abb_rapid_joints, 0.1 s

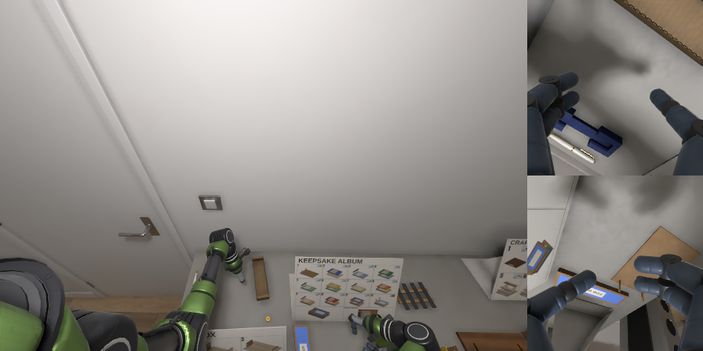R joints 37 -14 97 45 -91 99, 326 -291 108, -13 22 -97, -68 -73 -7, 36, tips 0 -27 130, 12 26 130, -12 26 131. L joints 6 9 70 25 -104 40, 483 221 79, 11 3 -99, -68 -73 -10, 77, tips 0 47 145, 12 -47 147, -12 -47 147. Torso joints 831. Base. Camera 115 17 1043, 72 15 -67, 20 -98 0
T_ROB_R: MoveAbsJ [37.0,-13.8,96.7,45.3,-91.2,98.6], vmax, fine, tool0;
T_ROB_R: g_MoveTo 35.9;
T_ROB_R: Set_thumb [0.0,-27.1,129.7];
T_ROB_R: Set_index [11.5,26.1,130.4];
T_ROB_R: Set_middle [-11.5,25.8,130.6];
T_ROB_L: MoveAbsJ [6.2,9.2,70.1,24.8,-103.6,40.1], vmax, fine, tool0;
T_ROB_L: g_MoveTo 77.0;
T_ROB_L: Set_thumb [0.0,47.3,145.0];
T_ROB_L: Set_index [11.5,-46.7,146.8];
T_ROB_L: Set_middle [-11.5,-46.9,147.0];
Set_torso [830.6];
Set_base [0.0,0.0,0.0];

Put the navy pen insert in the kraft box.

T_ROB_R: g_MoveTo 36.0;
T_ROB_R: Set_thumb [0.0,-27.4,129.7];
T_ROB_R: Set_index [11.5,25.7,130.3];
T_ROB_R: Set_middle [-11.5,25.8,130.5];
T_ROB_L: MoveAbsJ [6.2,9.6,69.3,15.9,-108.1,22.4], vmax, fine, tool0;
T_ROB_L: g_MoveTo 77.6;
T_ROB_L: Set_thumb [0.0,47.6,145.0];
T_ROB_L: Set_index [11.5,-47.1,146.8];
T_ROB_L: Set_middle [-11.5,-47.2,147.0];
Set_base [0.1,0.1,0.0];
